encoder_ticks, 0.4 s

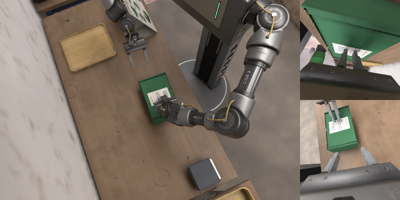R joints 73 49 -118 128 -16 -28 72, 394 -139 168, 25 59 -76, 92 -39 0, 66. L joints 74 28 -116 92 -30 15 39, 434 73 99, -24 -60 -77, 92 -39 2, 16. Torso joints 865. Base. Camera 726 422 1325, -19 -30 -94, -74 66 -6
2883,2610,710,3503,1865,1728,2866,66,2886,2362,724,3094,1703,2218,2495,16,865,0,0,2048

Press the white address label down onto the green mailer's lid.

2884,2609,711,3500,1864,1731,2867,66,2876,2359,723,3080,1708,2219,2486,16,864,0,0,2048
